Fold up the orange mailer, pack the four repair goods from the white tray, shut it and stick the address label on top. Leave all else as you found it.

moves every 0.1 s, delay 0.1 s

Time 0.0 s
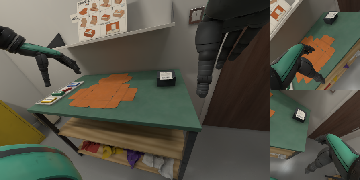C532 R532523293499600501555500584096t515488623i521606624m504606625r487607622l472604602e586492222 L422525334500600500446500416096t515512623i521394624m504394625r487393622l472396602e379541271 E535518

hold
E490505
E464516
E431531
E403543
E392548
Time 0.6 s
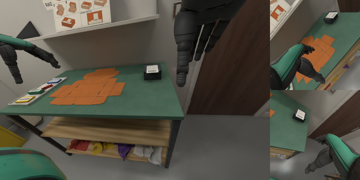C538 R520521298499600501540500592096t515488623i521606624m504606625r487607622l472604602e586489237 L404523320500600500461500408096t515512623i521394624m504394625r487393622l472396602e373539250 E524522

E401544
E430531
hold
hold
hold
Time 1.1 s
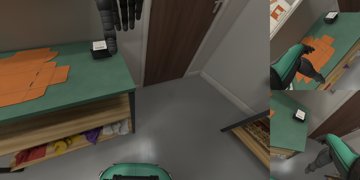C550 R490516302499600500501500600096t515488623i521606624m504606625r487607622l472604602e574485272 L375518277500600500499500400096t515512623i521394624m504394625r487393622l472396602e374534201 E501533

hold
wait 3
B500502501
B500506503
B499512505
B499519507
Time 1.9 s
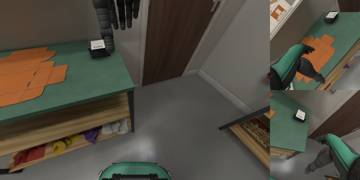C551 R490516302499600500500500600096t515488623i521606624m504606625r487607622l472604602e573485272 L375518276500600500500500400096t515512623i521394624m504394625r487393622l472396602e373534200 E500533

B499526510
B499531513
R498500500 L498501500 B498536515
B498541516
B498545518
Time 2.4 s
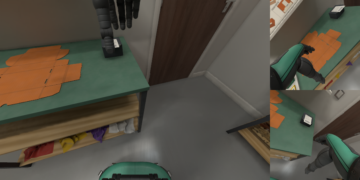C551 R490516302499600500500500600096t515488623i521606624m504606625r487607622l472604602e574485272 L375518276500600500500500400096t515512623i521394624m504394625r487393622l472396602e373534200 E500533

B497548520
B497552522
B497555522
B497557523
B497558524
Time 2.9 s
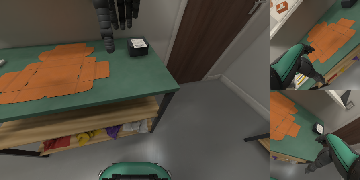C551 R490516302499600500500500600096t515488623i521606624m504606625r487607622l472604602e574485272 L375518276500600500500500400096t515512623i521394624m504394625r487393622l472396602e374534200 E500533

B497558524
B496558523
B496557523
B497556523
B497554522
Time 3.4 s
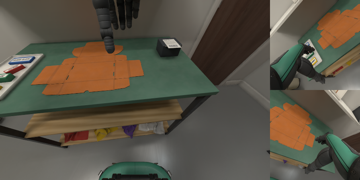C551 R490516302499600500500500600096t515488623i521606624m504606625r487607622l472604602e574485272 L375518276500600500500500400096t515512623i521394624m504394625r487393622l472396602e374534200 E500533

B497551521
B498547520
B498543518
B498539515
B498534513
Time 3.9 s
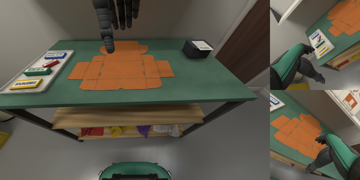C551 R490516302499600500500500600096t515488623i521606624m504606625r487607622l472604602e574485272 L375518276500600500500500400096t515512623i521394624m504394625r487393622l472396602e374534200 E500533

B499528512
B499522510
B499516507
B500510504
hold
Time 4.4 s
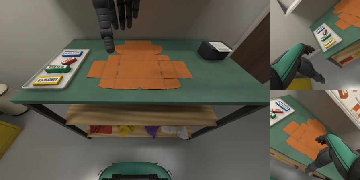C551 R490516302499600500500500600096t515488623i521606624m504606625r487607622l472604602e574485272 L375518276500600500500500400096t515512623i521394624m504394625r487393622l472396602e374534200 E500533

hold
hold
hold
hold
hold
